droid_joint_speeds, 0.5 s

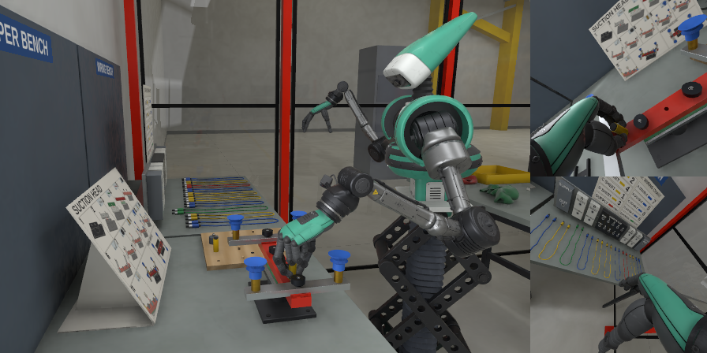R joints 18 55 38 114 64 -111 0, 376 -481 304, 0 0 -100, 100 0 0, 96, tips 15 -12 123, 21 106 124, 4 106 125, -13 107 122, -28 104 102. L joints -15 39 49 109 47 -77 0, 359 588 108, 7 0 -100, -92 -39 -7, 7, tips 15 -35 124, 24 -58 125, 6 -57 125, -10 -43 56, -22 -42 50. Torso joints 310. Base. Camera 279 1348 463, 18 -96 -20, -98 -18 1

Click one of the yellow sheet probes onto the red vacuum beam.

[0.00, 0.00, -0.01, 0.00, 0.00, 0.00, 0.00, 0.00, 0.000, 0.000, 0.000, 0.000, 0.000, 0.000, 0.000, 0.000, 0.000, 0.000, 0.000, 0.000, 0.000, 0.000, 0.000, -0.01, -0.02, -0.01, -0.01, -0.01, 0.04, -0.02, 1.00, 0.000, 0.000, 0.000, 0.000, 0.000, 0.000, 0.000, 0.000, 0.000, 0.000, 0.000, 0.000, 0.000, 0.000, 0.000, 0.000, 0.000, 0.000, 0.000]
